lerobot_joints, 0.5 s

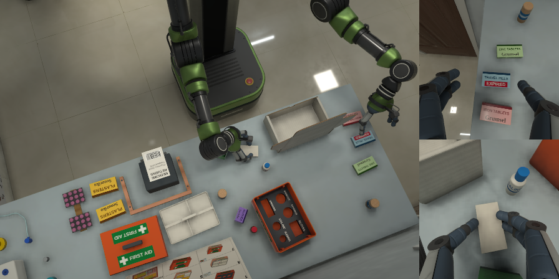R joints 6 25 62 42 -110 14, 627 -135 825, 33 48 -81, 88 -47 8, 35, tips 0 -27 145, 12 20 145, -12 29 147. L joints 18 30 69 46 -86 61, 734 326 907, 52 2 -85, -3 -100 -4, 102, tips 0 60 146, 12 -59 147, -12 -59 147. Torso joints 649. Base. Camera 902 -403 2238, -25 10 -96, 36 93 0
{"right_j1.pos": 5.9, "right_j2.pos": 25.5, "right_j3.pos": 61.6, "right_j4.pos": 42.4, "right_j5.pos": -109.9, "right_j6.pos": 14.4, "right_grip.pos": 28, "right_thumb_x.pos": 0.0, "right_thumb_y.pos": -27.0, "right_thumb_z.pos": 145.3, "right_index_x.pos": 11.5, "right_index_y.pos": 20.3, "right_index_z.pos": 145.2, "right_middle_x.pos": -11.5, "right_middle_y.pos": 29.4, "right_middle_z.pos": 146.7, "left_j1.pos": 17.7, "left_j2.pos": 29.7, "left_j3.pos": 69.4, "left_j4.pos": 45.9, "left_j5.pos": -86.3, "left_j6.pos": 60.5, "left_grip.pos": 81, "left_thumb_x.pos": 0.0, "left_thumb_y.pos": 60.0, "left_thumb_z.pos": 145.7, "left_index_x.pos": 11.5, "left_index_y.pos": -58.9, "left_index_z.pos": 146.7, "left_middle_x.pos": -11.5, "left_middle_y.pos": -58.7, "left_middle_z.pos": 146.7, "t1.pos": 649.4, "forward.pos": 0.0, "left.pos": 0.0, "turn_left.pos": 0.0}

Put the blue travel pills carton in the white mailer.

{"right_j1.pos": 5.8, "right_j2.pos": 25.6, "right_j3.pos": 61.1, "right_j4.pos": 42.1, "right_j5.pos": -109.7, "right_j6.pos": 14.1, "right_grip.pos": 16, "right_thumb_x.pos": 0.0, "right_thumb_y.pos": -20.3, "right_thumb_z.pos": 143.0, "right_index_x.pos": 11.5, "right_index_y.pos": 20.6, "right_index_z.pos": 145.1, "right_middle_x.pos": -11.5, "right_middle_y.pos": 19.2, "right_middle_z.pos": 144.6, "left_j1.pos": 14.8, "left_j2.pos": 32.8, "left_j3.pos": 54.2, "left_j4.pos": 45.5, "left_j5.pos": -75.7, "left_j6.pos": 55.5, "left_grip.pos": 81, "left_thumb_x.pos": 0.0, "left_thumb_y.pos": 60.6, "left_thumb_z.pos": 145.5, "left_index_x.pos": 11.5, "left_index_y.pos": -59.3, "left_index_z.pos": 146.7, "left_middle_x.pos": -11.5, "left_middle_y.pos": -59.5, "left_middle_z.pos": 146.4, "t1.pos": 649.3, "forward.pos": 0.0, "left.pos": 0.1, "turn_left.pos": 0.0}
